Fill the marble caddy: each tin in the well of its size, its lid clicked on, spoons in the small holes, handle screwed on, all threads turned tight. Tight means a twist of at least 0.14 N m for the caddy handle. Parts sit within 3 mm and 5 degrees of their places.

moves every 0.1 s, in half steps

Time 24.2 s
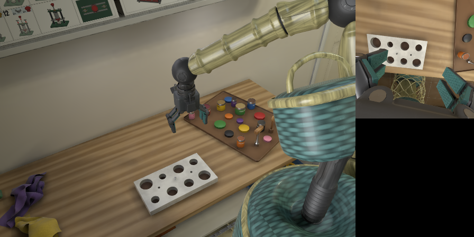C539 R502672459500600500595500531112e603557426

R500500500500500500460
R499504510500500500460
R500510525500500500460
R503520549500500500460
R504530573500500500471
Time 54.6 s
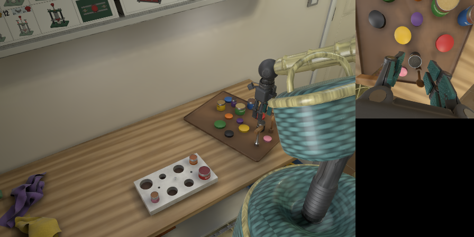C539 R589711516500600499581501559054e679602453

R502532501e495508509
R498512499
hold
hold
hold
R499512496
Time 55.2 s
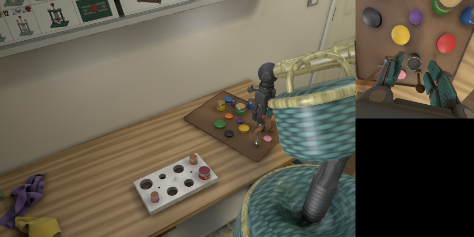C539 R589713516500600500581500559054e678603454

R499526496
R501538498
R500542500e496516513
R499532497e498514512
R499518497e498508506
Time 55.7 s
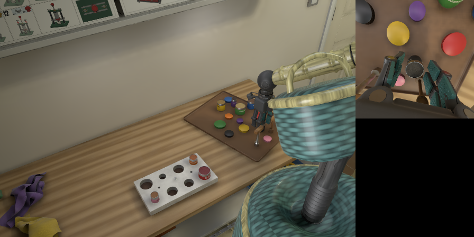C539 R589723515500600499581500559054e677606457

R500506500
hold
R498498499502500501472
hold
hold
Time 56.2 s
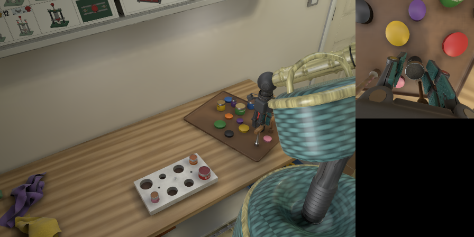C539 R589724515500600500581500559038e676606457

hold
hold
R500500500
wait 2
R500480500
R500456500
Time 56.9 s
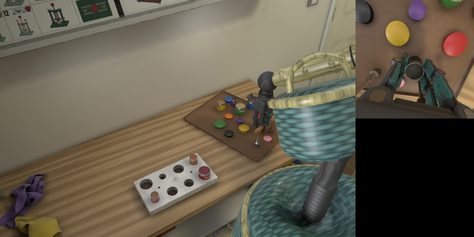C539 R589722515500600500581500559036e677606456

R499426497e512476476
R497406497e515472471
R492406493e507470473
R482420484e497470478
R457438463e482466486
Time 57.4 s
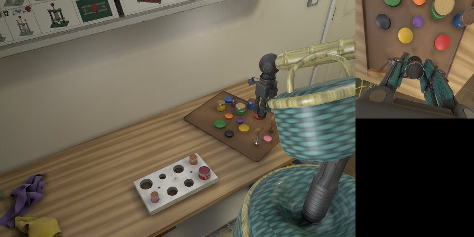C539 R587700513500600501581500559036e679598449

R435456441e465462493
R421472431e454462498
R418482428e449464501
R418490428e444466503
R418494428e442470504
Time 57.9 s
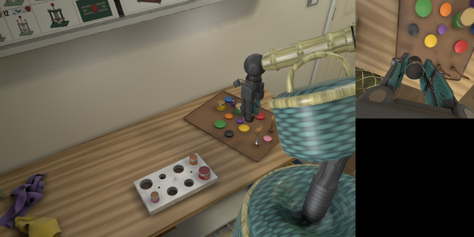C539 R567692495500600501581499559036e667587448

R417498425e437472505
R417502425e431472505
R416504427e427472506
R416506427e423476505
R419510426e419478503
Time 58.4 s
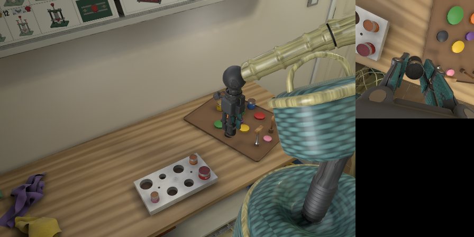C539 R544693475501600501581499559036e647578449

R419512426497500501500e417480503
R418514428e413484503
R416518429e410486500
R418522429e406488497
R418526428e403492496
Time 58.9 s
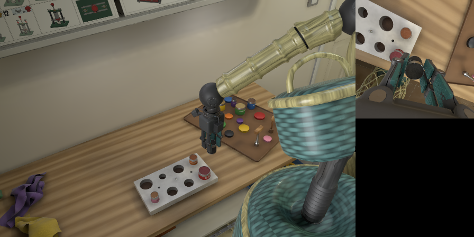C539 R521697455501600501581499559036e621573448

R420530428e401496495
R421536431e399500493
R428544437e401506493
R437550446e409512494
R460546466
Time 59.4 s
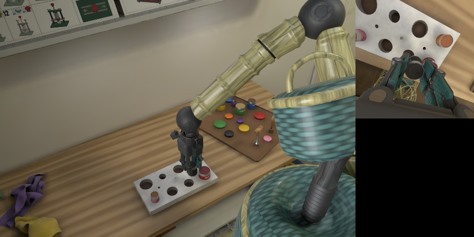C539 R501708437501600501581499559036e593573446

R482536484
R494518494
hold
hold
hold
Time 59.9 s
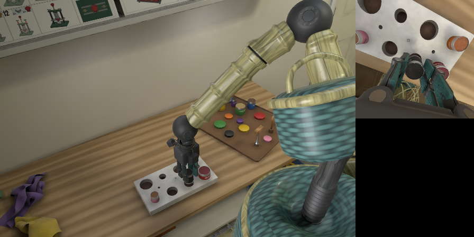C539 R499713435500600500581500559036e588575446

R500510500
R499518502
R497522501
R498522499
R501522498
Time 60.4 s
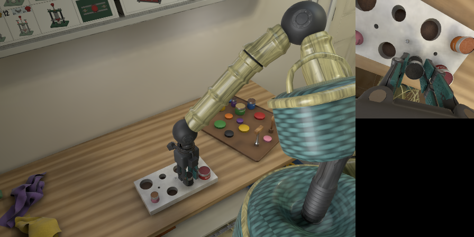C539 R499718435500600500581500559036e584576446

R500520500e489510509
R500518500
R500516500
hold
hold
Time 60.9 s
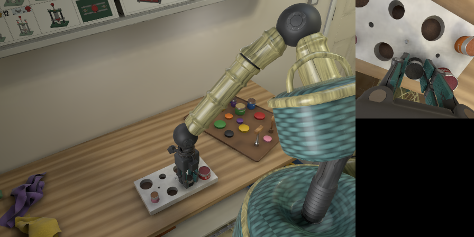C539 R499722435500600500581500559036e582578447

hold
R500500500500500500515
hold
hold
hold
R500498500
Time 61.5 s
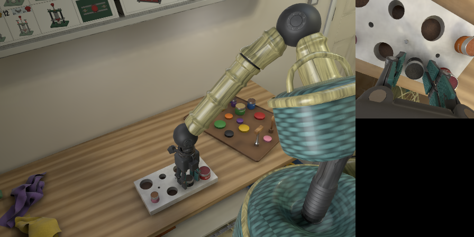C539 R499722435500600500581500559051e582578447

R500480500
R499460502500500500511
R505444510e544486500
R509436524e558488504
R520446555e567498515
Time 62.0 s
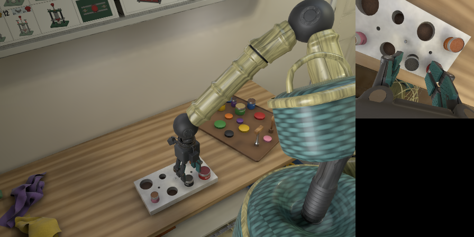C539 R500710438500600501581500559062e591575447

R531462581e570508525
R535476595e568516530
R537484600e562522530
R537490600e556524528
R537492600e550524527
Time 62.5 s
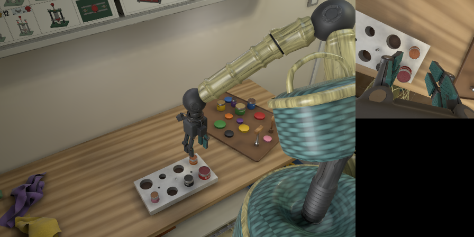C539 R509704464500600500581500559062e610579455

R537496600e545526525
R537500600e540528526
R537500600e536528524
R537502602e533530523
R535504600e530532524
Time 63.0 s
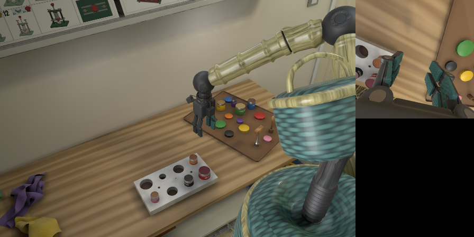C539 R520703491500600499581500559062e621588462

R535504600e526532523
R537506600e522532522
R537508600e518534523
R537510600e514534521
R537510600e510536522
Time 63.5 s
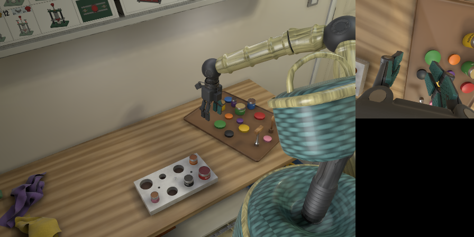C539 R531705519500600499581500559062e628598469

R535510600e507538523
R535512600e503540524
R537516600e498542525
R536518598e495542523
R533518595e490544524
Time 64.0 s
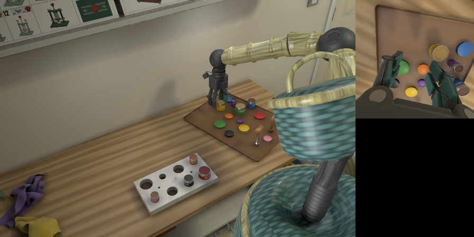C539 R541709547500600499581501559062e629610476

R529520585e489544522
R520520561
R512518535
R503508516
hold
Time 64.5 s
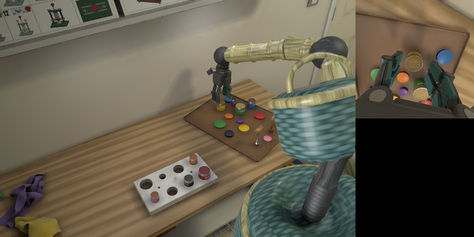C539 R547714562500600499581500559062e626618480

hold
hold
R499512497
R499526496
R499538497
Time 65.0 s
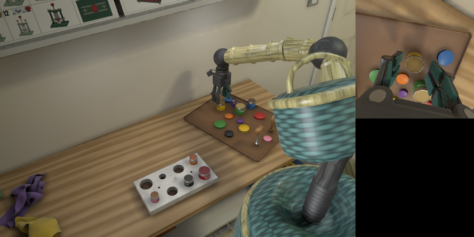C539 R547717561500600500581500559062e626619480

R499538497
R499530497
R500520500e503512505
Re505510504
hold
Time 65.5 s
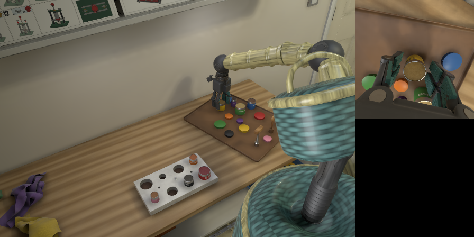C539 R547724561500600500581500559062e626622482

hold
R499498497500502500472
hold
hold
hold
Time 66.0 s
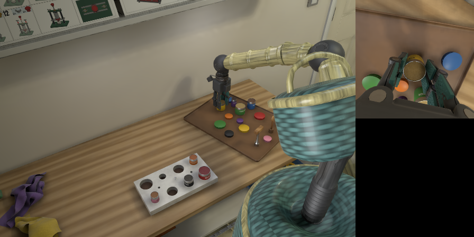C539 R547724561500600500581500558043e626622482

hold
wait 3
R498480499
R497460495
R485444474
R474440452
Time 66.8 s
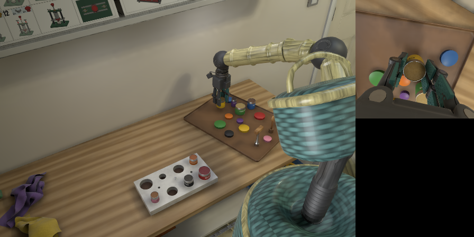C539 R546717559500600500581500558042e626617480

R461446431e505452477
R455458416e503454478
R453468411e497456478
R450474408e491458476
R450478406e486460477
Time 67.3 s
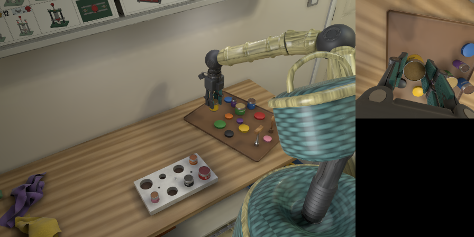C539 R533706537500600501581500558042e626604473

R450482406e484462478
R450486406e479466481
R448488406e477468480
R448490406e473468481
R450492408e469470479
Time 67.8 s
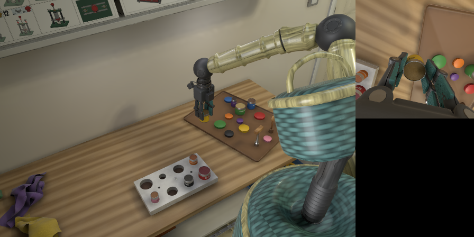C539 R520702511500600501581499558042e620594467

R450496406e464472480
R448496406500498500500e462474480
R448498406
R450502406
R450504408
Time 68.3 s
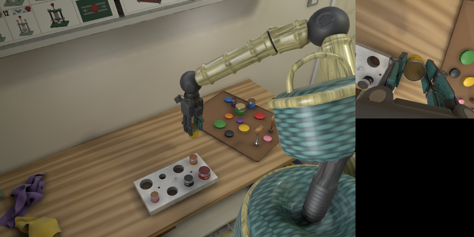C539 R505701485501600501581499559042e608586460

R450508408e451486482
R450514408
R453522409
R455530416
R462538429497500501500e444504490
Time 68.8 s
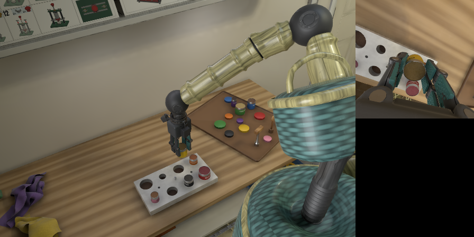C539 R492706461501600501581499559042e591581453

R476538457e462512500
R490532480e476512503
R496516492e491508503
Re497502501
hold
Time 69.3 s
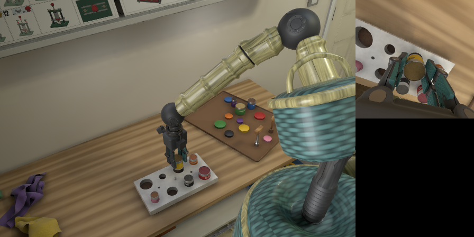C539 R488713454500600500581500559042e585583453

hold
hold
hold
R501510498
R503518499
R502522501
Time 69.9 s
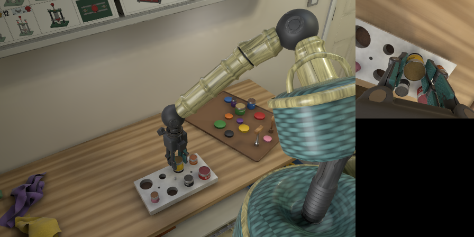C539 R489716454500600500581500559042e584584454

R500522500
R500522500e489512507
R500522500e491512508
R500518500e491508503
R501514498e493506502
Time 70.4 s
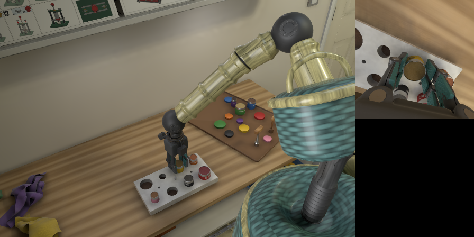C539 R489722454500600500581500559042e581586455

hold
hold
hold
R498500499500500500515
hold
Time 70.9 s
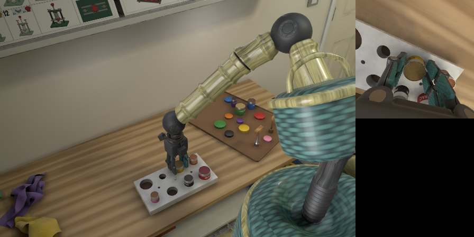C539 R489722454500600500581500559055e581587455

R500500500
hold
R500496500
R500480500
R501460503500500500507
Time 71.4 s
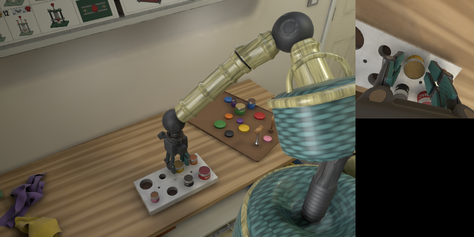C539 R489719454500600500581500559058e582586455

R508442509e536480493
R519434521e551480498
R540444546e565486506
R558460569e577496514
R567476580500502500500e580506519
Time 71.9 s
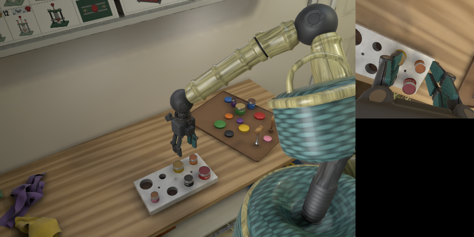C539 R499705466500600500581500559065e597582455

R570486583e577510521
R570490583e572512519
R570494583501502498500e568514518
R570498583e564518516
R570500583e563520514
